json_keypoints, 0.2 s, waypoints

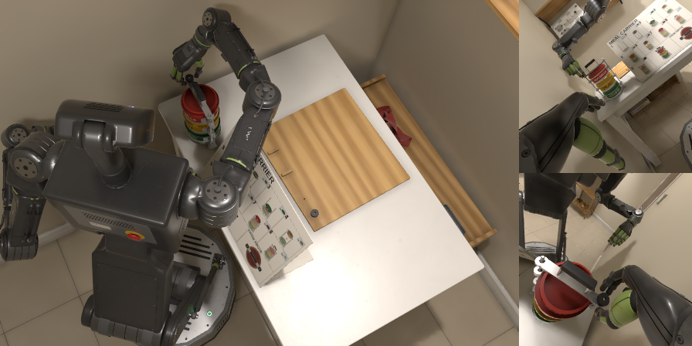R 498 9 226, -1 2 -100, -69 73 2, 31, tips 15 24 124, 24 69 125, 6 70 125, -10 40 64, -22 39 59. L 234 252 144, 21 -31 -93, -55 75 -37, 96, tips 15 12 123, 21 -106 124, 4 -106 125, -13 -107 122, -28 -104 102. Base. Camera -356 -372 1650, 39 6 -92, 24 -97 4
{"right": {"points": [498.4, 6.4, 345.7, 515.0, -9.8, 225.3, 480.4, 26.9, 226.1], "thumb": [15.0, 24.0, 124.2], "index": [23.7, 69.4, 124.9], "middle": [5.9, 69.7, 125.1], "ring": [-10.0, 40.4, 64.1], "little": [-21.5, 39.2, 58.7]}, "left": {"points": [208.5, 288.9, 255.0, 202.4, 295.6, 122.0, 265.7, 208.6, 165.3], "thumb": [15.1, 12.0, 123.1], "index": [21.1, -105.7, 124.2], "middle": [4.0, -106.2, 125.3], "ring": [-12.5, -106.9, 121.5], "little": [-28.1, -104.4, 102.2]}, "base": [0.0, 0.0, 0.000]}

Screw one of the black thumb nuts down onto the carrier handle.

{"right": {"points": [497.9, 7.9, 347.0, 518.8, -5.2, 226.9, 476.5, 22.6, 227.2], "thumb": [15.2, 24.8, 124.2], "middle": [5.9, 69.0, 125.1], "ring": [-10.0, 40.4, 65.5], "little": [-20.9, 39.5, 59.3]}, "left": {"points": [207.6, 289.3, 254.8, 201.5, 295.9, 121.9, 264.8, 208.9, 165.2]}, "base": [-0.3, 0.1, 0.000]}
